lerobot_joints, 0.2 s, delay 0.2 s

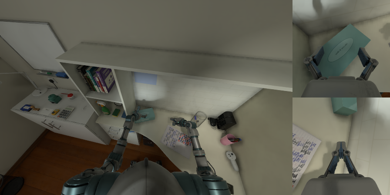R joints 6 24 -2 95 -124 59 -108, 533 -261 130, 60 48 -64, 71 5 70, 0. L joints 19 -2 -14 79 25 -49 153, 614 38 118, 65 -45 -61, -56 -83 2, 96. Torso joints 449. Base. Head 0 50. Camera 69 -3 1028, 64 0 -77, 0 -100 0
{"right_j1.pos": 5.9, "right_j2.pos": 24.3, "right_j3.pos": -1.7, "right_j4.pos": 95.2, "right_j5.pos": -124.4, "right_j6.pos": 58.9, "right_j7.pos": -107.7, "right_grip.pos": 0, "left_j1.pos": 19.0, "left_j2.pos": -1.9, "left_j3.pos": -13.8, "left_j4.pos": 79.1, "left_j5.pos": 24.7, "left_j6.pos": -48.6, "left_j7.pos": 153.4, "left_grip.pos": 100, "t1.pos": 448.6, "forward.pos": 0.0, "left.pos": 0.0, "turn_left.pos": 0.0, "pan.pos": -0.1, "tilt.pos": 50.0}

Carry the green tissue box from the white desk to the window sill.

{"right_j1.pos": 6.5, "right_j2.pos": 24.1, "right_j3.pos": -2.4, "right_j4.pos": 94.3, "right_j5.pos": -125.1, "right_j6.pos": 58.8, "right_j7.pos": -107.8, "right_grip.pos": 0, "left_j1.pos": 18.9, "left_j2.pos": -3.3, "left_j3.pos": -12.4, "left_j4.pos": 78.3, "left_j5.pos": 23.0, "left_j6.pos": -48.7, "left_j7.pos": 152.8, "left_grip.pos": 100, "t1.pos": 449.3, "forward.pos": 0.1, "left.pos": -0.2, "turn_left.pos": 0.0, "pan.pos": 0.0, "tilt.pos": 49.9}
